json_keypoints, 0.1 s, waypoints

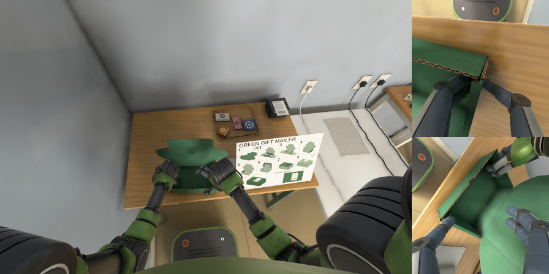R 385 -39 157, 41 40 -82, 58 57 58, 92, tips 0 -56 146, 12 54 147, -12 54 147. L 417 150 30, 9 -18 -98, -2 98 -18, 5, tips 0 10 143, 12 -10 146, -12 -13 146. Base. Camera 99 -7 1023, 51 -5 -86, -10 -99 0
{"right": {"points": [335.3, -87.7, 255.1, 352.5, -71.4, 124.7, 417.7, -7.0, 189.8], "thumb": [0.0, -55.7, 145.6], "index": [11.5, 54.0, 146.8], "middle": [-11.5, 53.5, 146.8]}, "left": {"points": [406.6, 171.5, 147.7, 417.2, 162.4, 27.9, 417.7, 138.3, 32.3], "thumb": [0.0, 10.4, 142.9], "index": [11.5, -9.8, 145.6], "middle": [-11.5, -12.7, 145.7]}, "base": [0.0, 0.0, 0.000]}

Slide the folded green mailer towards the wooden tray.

{"right": {"points": [346.3, -78.2, 259.8, 357.2, -68.9, 127.9, 441.9, -22.6, 186.6], "thumb": [0.0, -55.8, 145.8], "index": [11.5, 53.8, 146.6], "middle": [-11.5, 53.9, 146.8]}, "left": {"points": [447.0, 176.2, 148.1, 456.1, 166.3, 28.4, 456.5, 146.6, 31.7], "thumb": [0.0, 3.7, 139.8], "index": [11.5, 0.1, 141.0], "middle": [-11.5, -4.5, 142.6]}, "base": [0.0, -0.5, 0.000]}
